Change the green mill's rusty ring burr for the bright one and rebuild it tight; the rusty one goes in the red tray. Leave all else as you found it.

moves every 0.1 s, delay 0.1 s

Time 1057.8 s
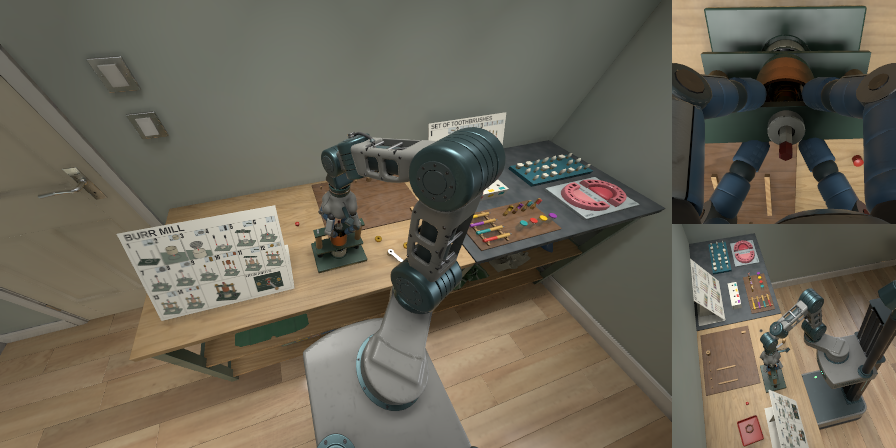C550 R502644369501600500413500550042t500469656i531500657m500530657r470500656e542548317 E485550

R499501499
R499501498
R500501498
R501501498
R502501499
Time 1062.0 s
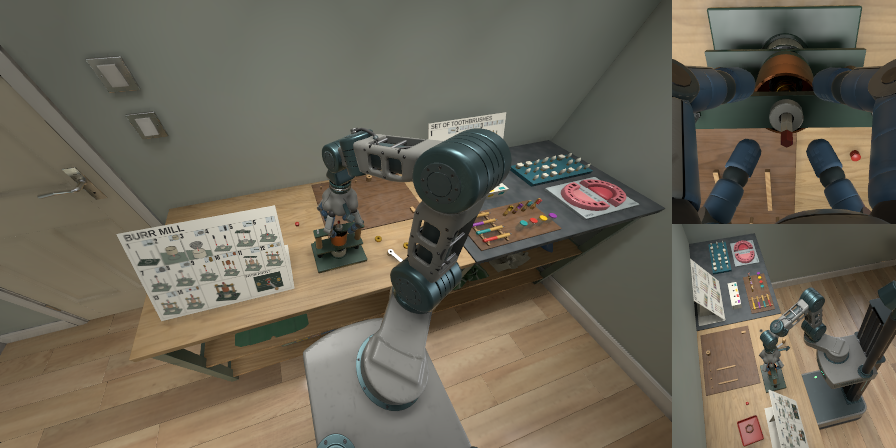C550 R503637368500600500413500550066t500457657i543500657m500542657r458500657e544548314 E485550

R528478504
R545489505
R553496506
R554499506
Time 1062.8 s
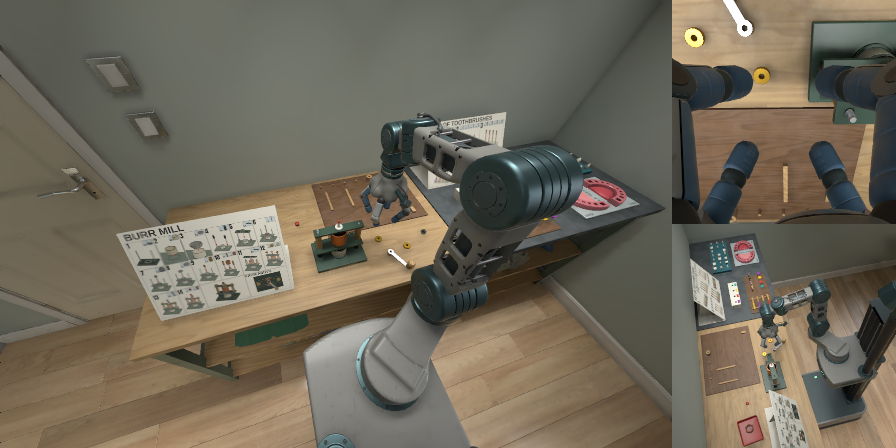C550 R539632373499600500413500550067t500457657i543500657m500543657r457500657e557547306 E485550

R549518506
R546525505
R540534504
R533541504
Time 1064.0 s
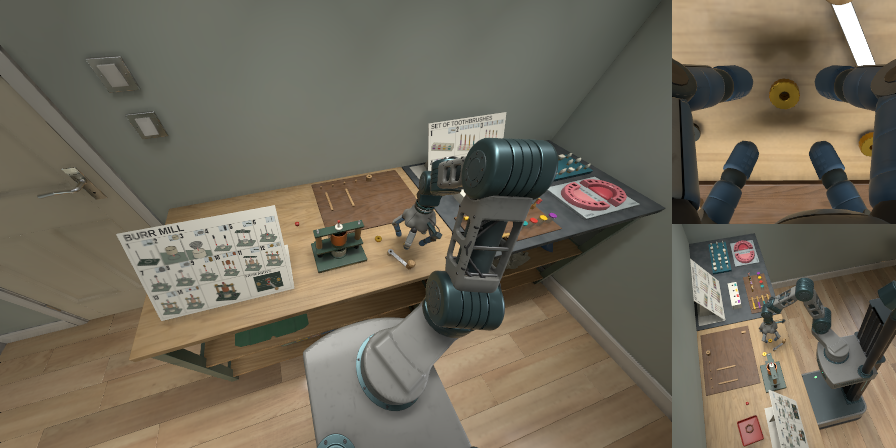C550 R570669376499600500413500549067t500457657i543500657m500543657r457500657e567554324 E485550

R500513501t500505500i495500500m500495500r506500500
R499525502t500511500i489500500m500489500r512500500e503511516
R499528501t500511500i489500500m500489500r512500500
R500522500t500501500i498500500m500498500r503500500
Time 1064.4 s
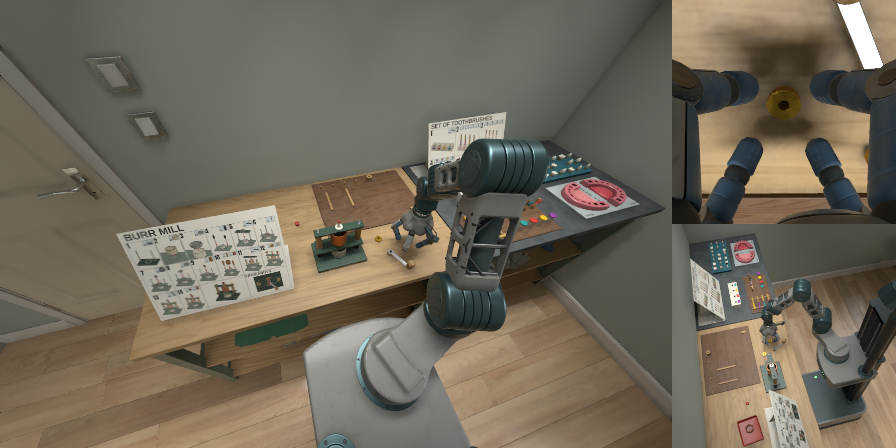C550 R570676376500600500413500549052t500465657i536500657m500536657r465500657e567556327 E485550

R500512500t500505499i492500498m500492498r509500498
Rt500501500i498500500m500498500r503500499
R500500500t500506498i491500497m500491497r509500497
Rt500501501i500500501m500500501r498500501
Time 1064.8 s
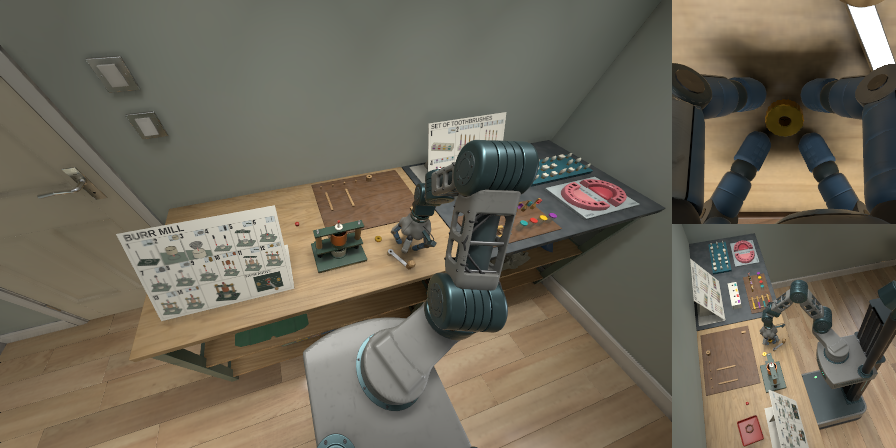C550 R570680376500600500413500549040t500470656i529500656m500529656r473500656e567559331 E485550

Rt500502500i497500500m500498500r503500500
Rt500502501i499500502m500499502r501500502
Rt500503501i498500501
Rt500503501i497500501m500497501r503500501
Rt500504500i496500500m500496500r504500500
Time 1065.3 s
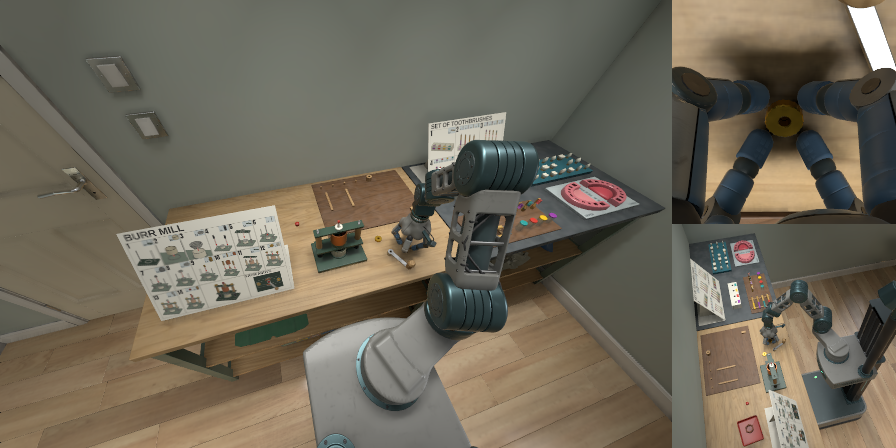C550 R570680376500600500413500549035t500473657i526500657m500527657r475500657e567559331 E485550

Rt500505500i495500500m500495500r505500500
Rt500505500i495500500m500495500r505500500
Rt500505500i498500500m500495500r505500500
Rt500500499i501500500m500498500r500500499
Rt500505497i492500496m500493496r508500496
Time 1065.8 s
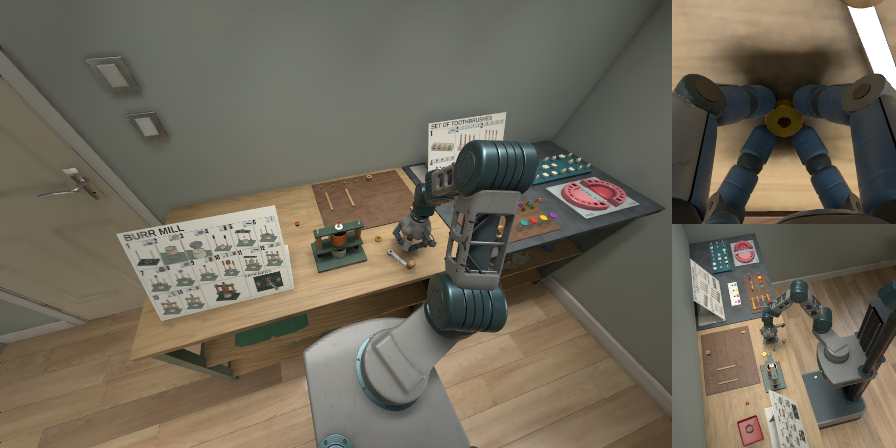C550 R570680376500600500413500549025t500478658i523500658m500522658r479500658e567559331 E485550

Rt500510495i484500493m500487493r514500493
Rt500513494i480500490m500482490r519500490
Rm500483492
Ri482500491r518500491
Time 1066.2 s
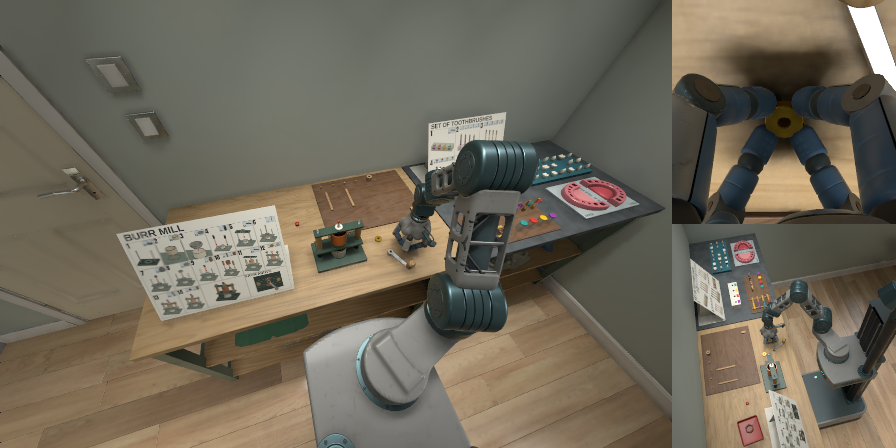C550 R570680376500600500413500549022t500479657i521500657m500520657r480500657e567559331 E485550

hold
hold
R500487500500496500500
R499473500500490500500
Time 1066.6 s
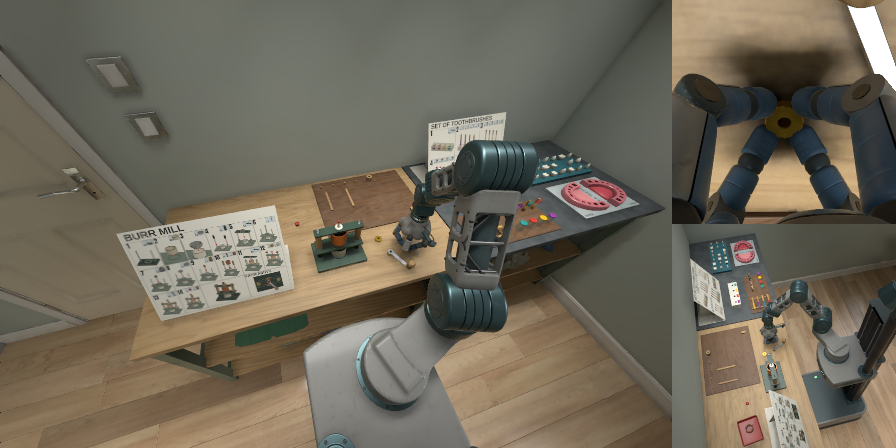C550 R570680376500600500413500549022t500479657i521500657m500520657r480500657e567559331 E485550

R497459500500477500500
R495451500500464500500
R491447499500458500500
R485447498500456499500
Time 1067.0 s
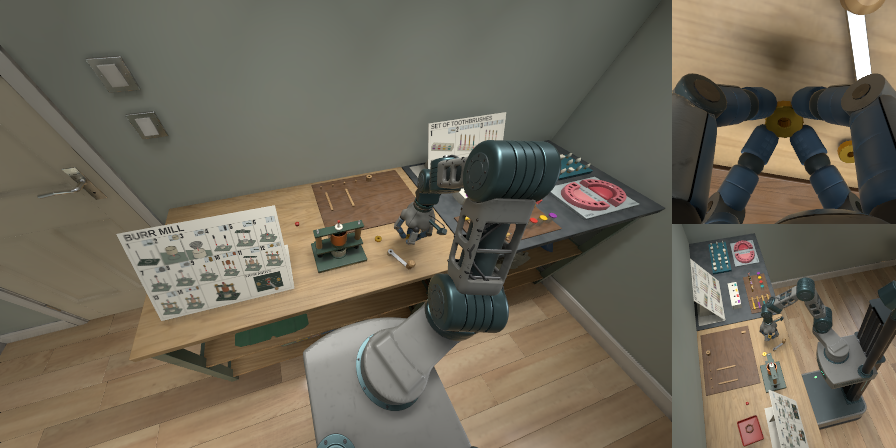C550 R568664376500600501402500519022t500479657i521500657m500520657r480500657e567553321 E485550

R478450499499456499500
R471454499499456500500
R464459498499456500500
R458465497499456500500
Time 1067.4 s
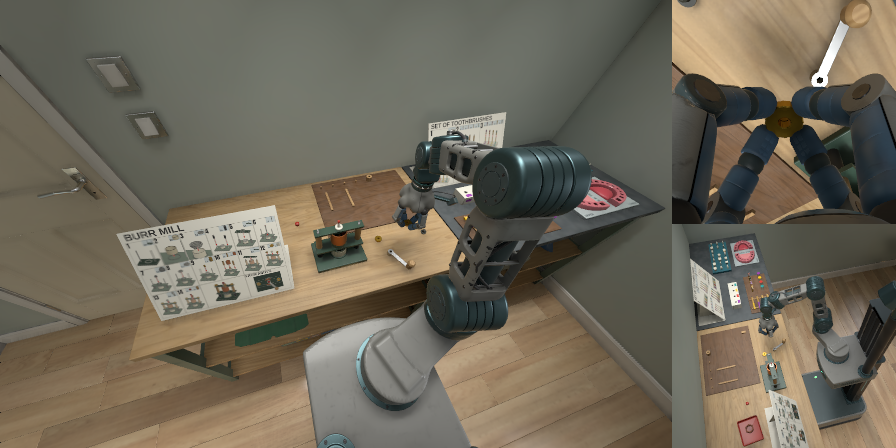C550 R558641376500600501413500450022t500479657i521500657m500520657r480500657e563549308 E485550

R452472497499456500500
R449479497499456500500
R447486497500456500500
R447491497500457500500
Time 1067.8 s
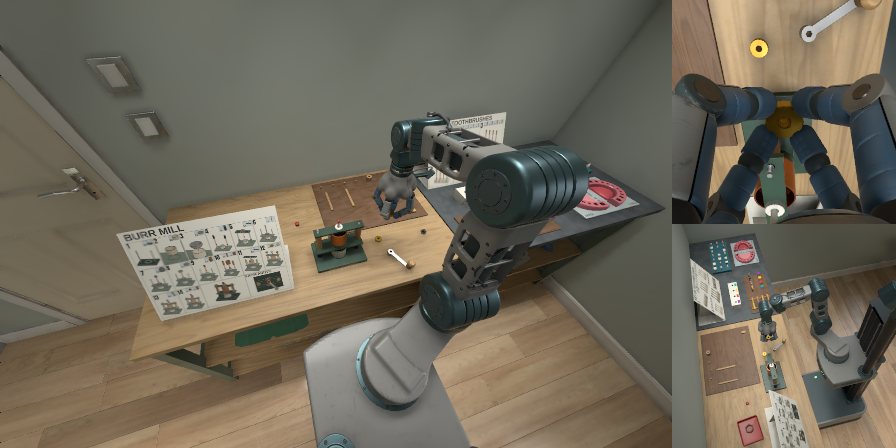C550 R538630374500600500461500408022t500479657i521500657m500520657r480500657e558548308 E485550

R454495497500464500500
R464498497499472501500
R481499498499485501500
R494500500500495501500
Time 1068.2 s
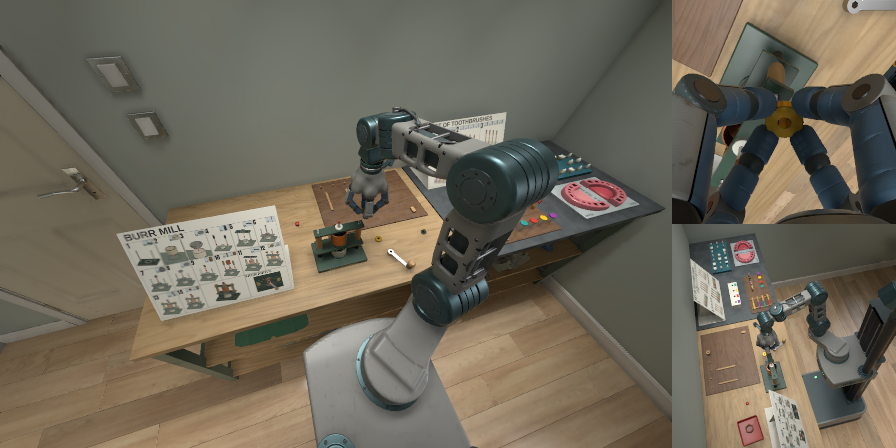C550 R522628373500600500506500400022t500479657i521500657m500520657r480500657e554548311 E485550

R500500500
hold
R500502500500500500500
R500510501500495500500
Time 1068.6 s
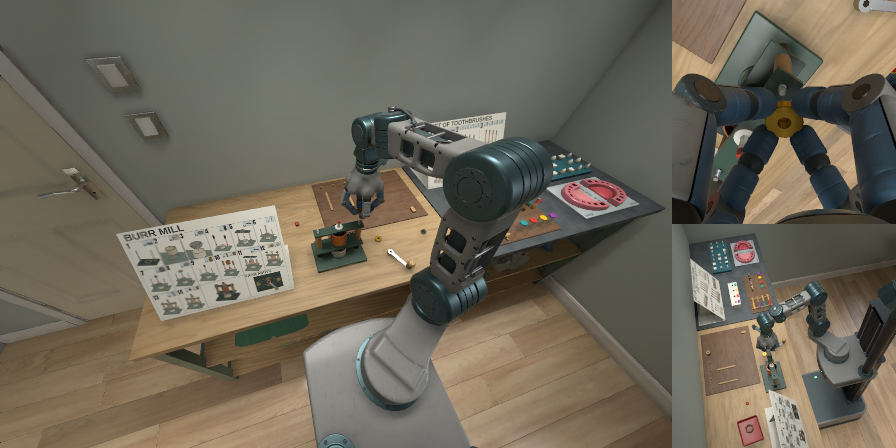C550 R520628373500600500510500401022t500479657i521500657m500520657r480500657e553548311 E485550

R499518501500491500500
R499520500500491500500t500511495m500483491
R499517500500493500500
R500512500
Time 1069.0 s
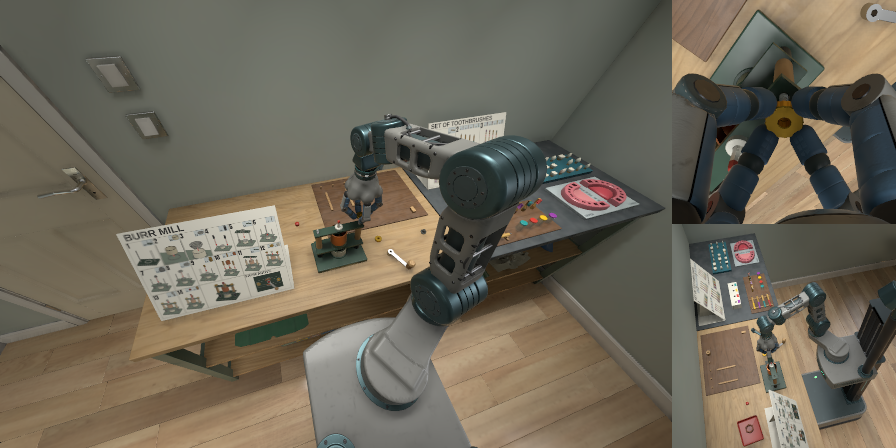C550 R519634373500600500520500402022t500479657i521500657m500520657r480500657e553549313 E485550

R500509500
R500507500
R500506500
R500504500
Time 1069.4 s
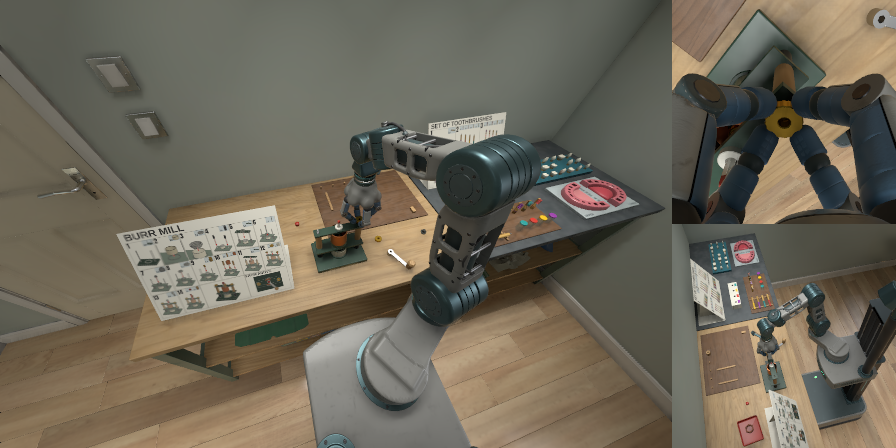C550 R519639373500600500523500403022t500479657i521500657m500520657r480500657e552549314 E485550

hold
hold
R500500501500524500500t500510496r517499492
R500500501500549500500i483499492m500484492r516499492
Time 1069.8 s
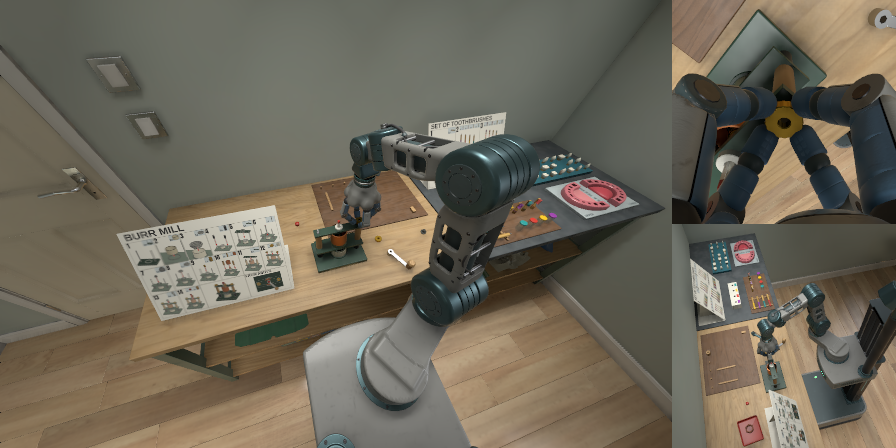C550 R519640373500600500523500403022t500479657i521500657m500520657r480500657e552549314 E485550

R500501501500559500500i484499492e501501501
R500501501500560500500t500509496i484499492m500485492
R500500501500560500500i484499492
R500501501500561500500r515499493
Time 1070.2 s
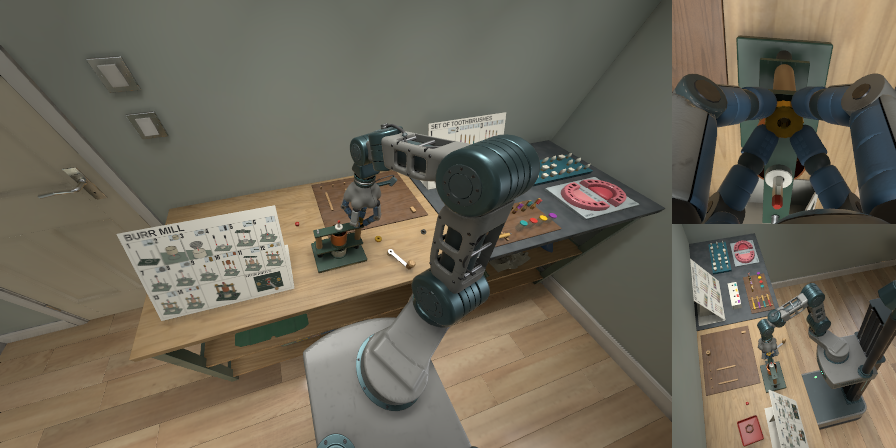C550 R519640374500600500439500421022t500479657i521500657m500520657r480500657e552549315 E485550

R500500501500560500500
R500500501500560500500
R500501501499560500500
R501500501500560500500
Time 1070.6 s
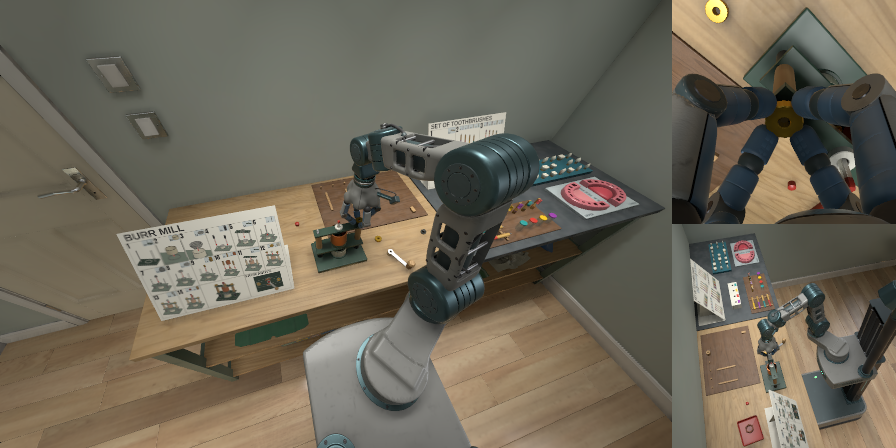C550 R519640374500600500401500485022t500479657i521500657m500520657r480500657e551549314 E485550

R501500501500560500500
R501500501500561500500e501501501
R501500501500561500500
R501500501500560500500i484499493m500486493r515499493
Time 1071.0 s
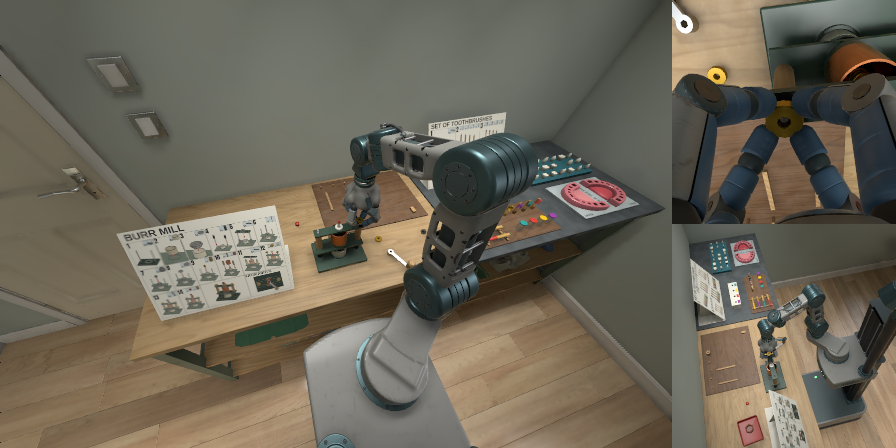C550 R520640374500600500434500575022t500479657i521500657m500520657r480500657e551548314 E485550

R501500501500560500500
R501500501500560501500
R501500500500560501500
R500500500500560500500
